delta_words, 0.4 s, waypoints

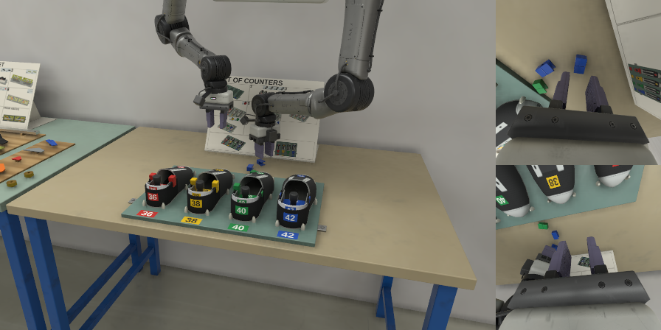R -92 362 1179, 1 100 0, -97 1 25, 30. L 65 488 1248, 0 100 1, 83 0 56, 30. Base. Camera 538, 1 39 92, 100 -2 0

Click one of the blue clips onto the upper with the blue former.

R right 0 L down 34 away 1 tipaway 0 B500500500
